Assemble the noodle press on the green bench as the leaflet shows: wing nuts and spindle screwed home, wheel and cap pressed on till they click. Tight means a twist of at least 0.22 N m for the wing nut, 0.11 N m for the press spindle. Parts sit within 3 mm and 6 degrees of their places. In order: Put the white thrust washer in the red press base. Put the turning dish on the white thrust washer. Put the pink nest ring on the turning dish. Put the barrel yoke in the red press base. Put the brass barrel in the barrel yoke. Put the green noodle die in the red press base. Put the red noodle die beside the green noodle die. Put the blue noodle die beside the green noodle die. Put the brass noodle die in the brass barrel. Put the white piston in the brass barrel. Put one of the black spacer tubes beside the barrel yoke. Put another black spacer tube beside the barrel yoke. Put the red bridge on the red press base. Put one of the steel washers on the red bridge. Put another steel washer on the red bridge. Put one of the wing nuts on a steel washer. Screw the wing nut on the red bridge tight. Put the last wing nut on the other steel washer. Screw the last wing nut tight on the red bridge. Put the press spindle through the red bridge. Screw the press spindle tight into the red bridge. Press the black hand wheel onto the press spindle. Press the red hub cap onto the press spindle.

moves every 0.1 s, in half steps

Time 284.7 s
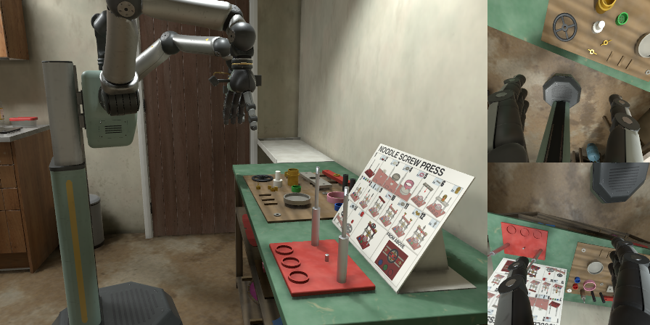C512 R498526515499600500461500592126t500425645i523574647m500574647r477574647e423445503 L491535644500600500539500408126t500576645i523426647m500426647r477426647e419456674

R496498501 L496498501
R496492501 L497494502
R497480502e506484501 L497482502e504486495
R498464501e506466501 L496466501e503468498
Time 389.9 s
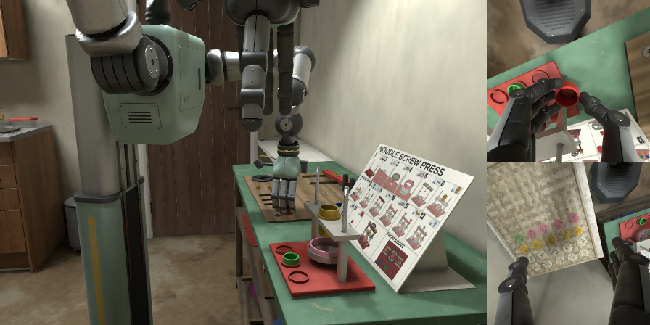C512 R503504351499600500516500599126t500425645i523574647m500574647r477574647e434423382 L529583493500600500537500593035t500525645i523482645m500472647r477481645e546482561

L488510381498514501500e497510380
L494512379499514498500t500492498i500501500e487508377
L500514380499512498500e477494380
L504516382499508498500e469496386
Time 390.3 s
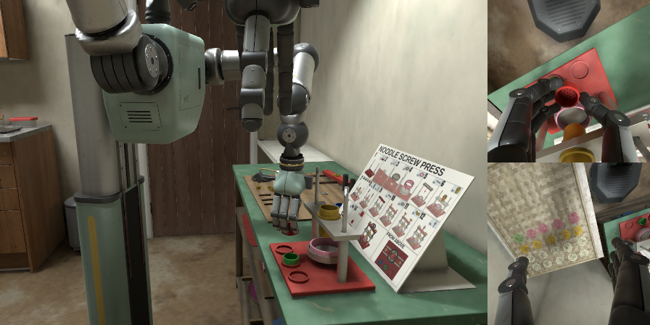C512 R503504351499600500516500599126t500425645i523574647m500574647r477574647e434423382 L528586469499600501545500589035t500525645i523482645m500472647r477481645e543483534

L508518391499506498500e463510395
L508522404e467524412
L505530426e468540431
L504532449
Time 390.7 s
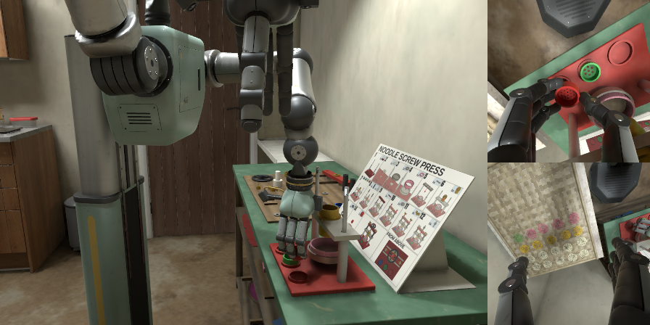C512 R503504351499600501516500599126t500425645i523574647m500574647r477574647e434423382 L530593446499600501547499588035t500524645i523483645m500472647r477481645e535488514

L502526473
L501520492
L500510500
Lt500493498m500511497
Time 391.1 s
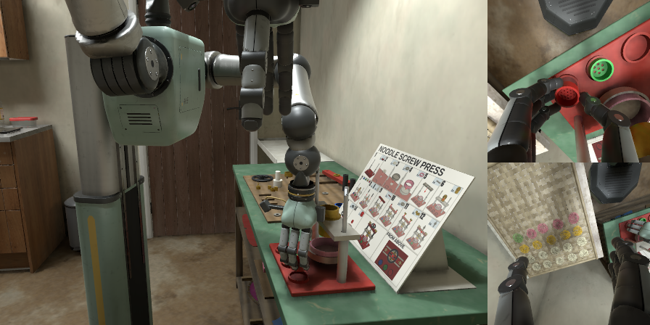C512 R503504351499600500516500599126t500425645i523574647m500574647r477574647e434424383 L530596443500600500547500588035t500525645i523483645m500472647r477481645e533492509

hold
hold
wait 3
Re503492490 L498504504494500502500
L498510504491500504500
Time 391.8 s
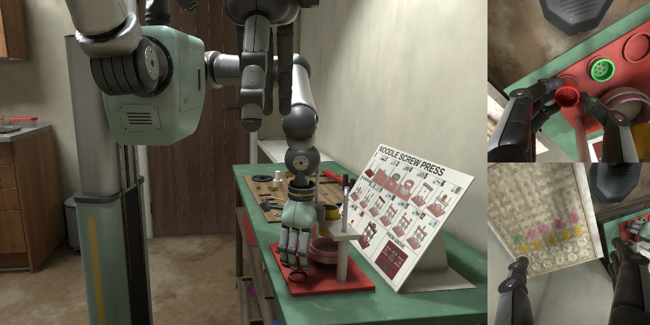C512 R503504351499600501516500599126t500425645i523574647m500574647r477574647e434423382 L530597443499600499547502588035t500525645i523483645m500472647r477481645e533492511

L500512503491500504500
L498514504491500504500
L500510503491500504500
L500508503492500506500
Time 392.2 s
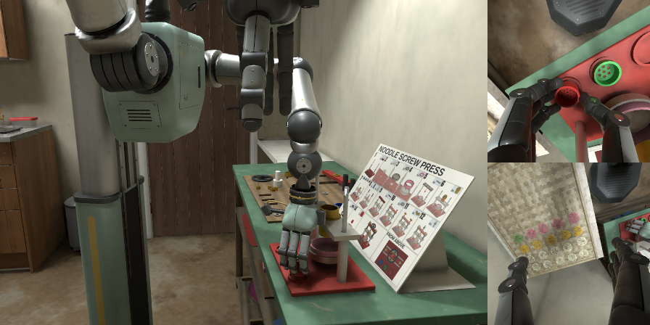C512 R503504351499600501516500599126t500425645i523574647m500574647r477574647e434422381 L531600443496600492547509588035t500525645i523483645m500472647r477481645e536494515

L498508501
L498510501
L498508504
hold
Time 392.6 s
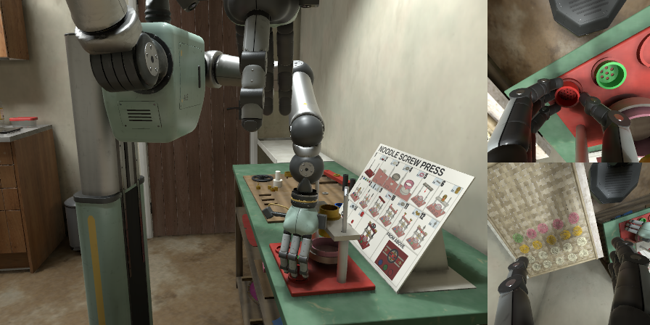C512 R503504351499600501516500599126t500425645i523574647m500574647r477574647e434422382 L530602443494599490547512588035t500525645i523483645m500472647r477481645e536496517

L500500507
L499502506503500498500
L498504501508500494500
L498504497514500492500
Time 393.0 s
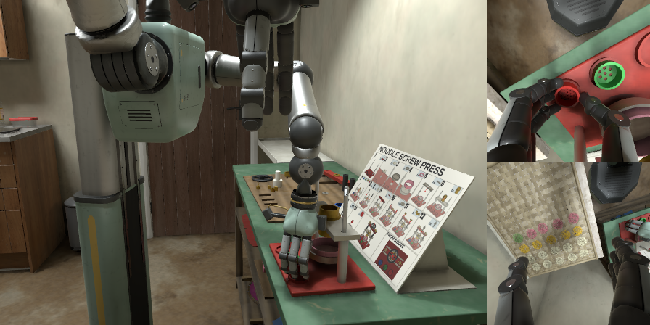C512 R503504351499600500516500599126t500425645i523574647m500574647r477574647e434422382 L531603444495600492547509588035t500524645i523483645m500472647r477481645e535496514

hold
L497498500503500498500
hold
hold
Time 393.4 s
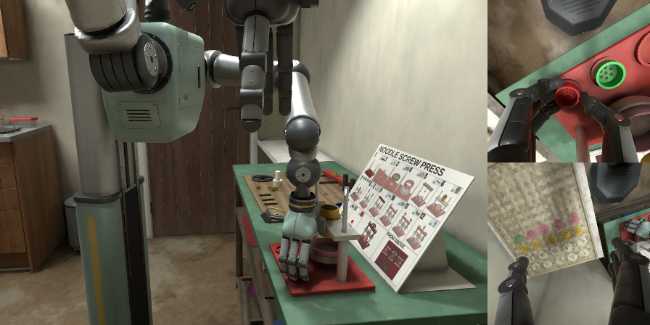C512 R503504351499600501516500599126t500425645i523574647m500574647r477574647e434422382 L531603443498600498547503588035t500524645i523483645m500472647r477481645e533496510

L497498502
hold
hold
L496498501
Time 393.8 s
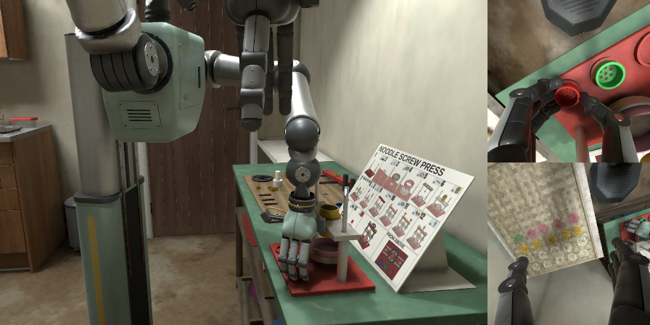C512 R503504351499600501516500599126t500425645i523574647m500574647r477574647e434422382 L530603443498600498547503588035t500524645i523483645m500472647r477481645e533496510

L497498502
hold
hold
Lt500495499m500509498
Lt500498500m500503500
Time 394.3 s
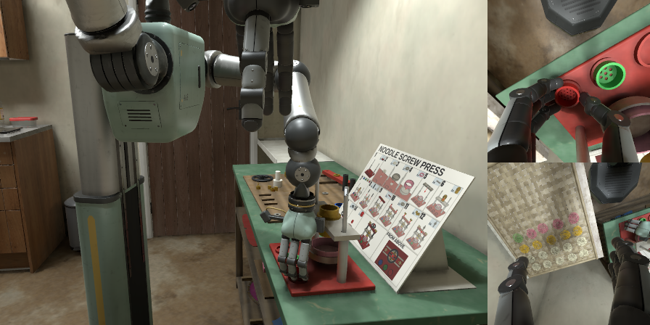C512 R503504351499600501516500599126t500425645i523574647m500574647r477574647e434422382 L530603443498600498547503588035t500525645i523483645m500472647r477481645e533496510

L500500503t500501500m500499500
Li500499500r500499500
Lt500501500i500498500m500499500r500498500
Lt500501500
Lt500503500i500496500m500497500r500496500
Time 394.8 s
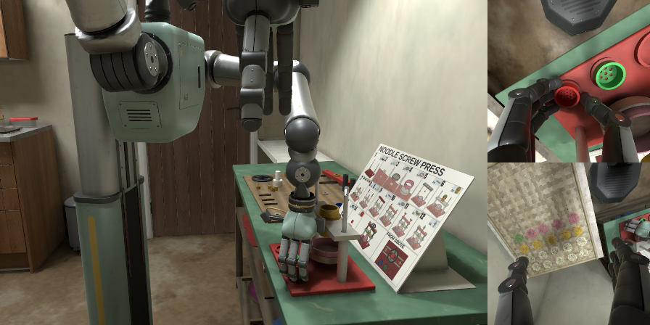C512 R503504351499600501516500599126t500425645i523574647m500574647r477574647e434422382 L530603443498600498547503588039t500526645i523481645m500470647r477479645e533496510

Lt500508500i500490501m500493500r500491501
Li500489501r500490501
Li500491501m500497500r500492501
Lm500500499
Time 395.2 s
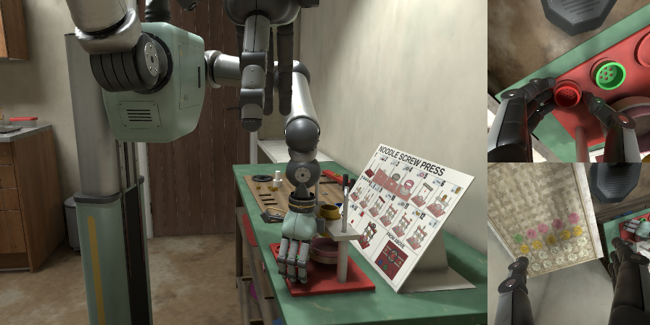C512 R503504351499600501516500599126t500425645i523574647m500574647r477574647e434422382 L530603443498600498547503588051t500533645i523471646m500464647r477471646e533496510

Li500497500m500502499
Lm500503500
Lr500499500
Lm500502500
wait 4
L500498503
hold
hold
hold
L500476503t500502500i500498500m500498500r500498500
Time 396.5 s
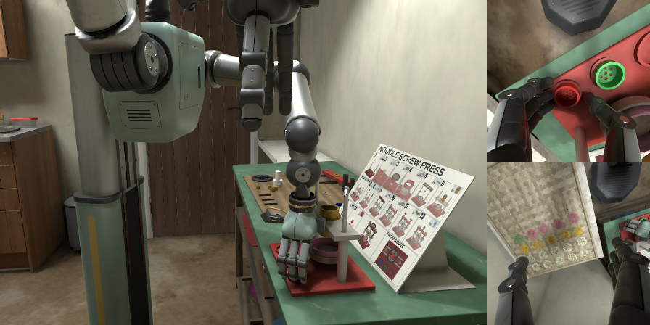C512 R503504351499600501516500599126t500425645i523574647m500574647r477574647e434422382 L531603443498600498547503588048t500534645i523468646m500468647r477468646e533496511

L497454510
L492446536r500498500
L488448567502498499500
Re506502498 L484458595502496499500e535464574
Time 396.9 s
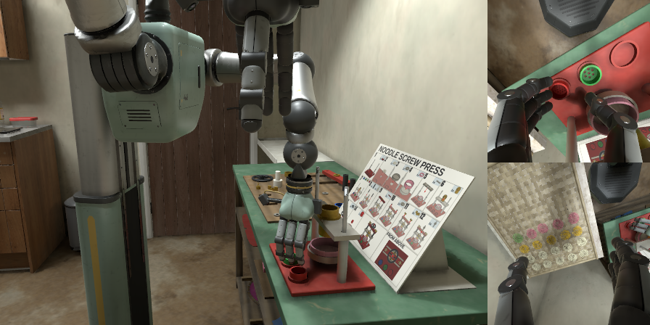C512 R503504351499600501516499599126t500425645i523574647m500574647r477574647e434422382 L529593451499600498546502589051t500535645i523467646m500466646r477467646e538489519

Re506502498 L481468612502494499500e534468585
L485476619504492499500
L489480621503490500500
L496484621503486500500
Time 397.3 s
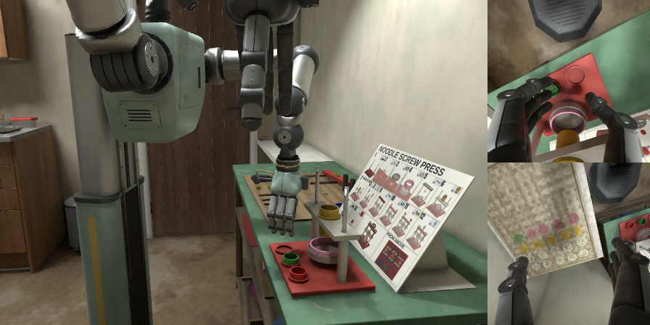C512 R503504351499600501516500599126t500425645i523574647m500574647r477574647e434423381 L527587476500600499541501591052t500535645i523467646m500466646r477466646e545484540

L501486622501484502500e509486608
L511488622501484502500e502482616
L523488618501484502500e493482618
L538488614500482500500
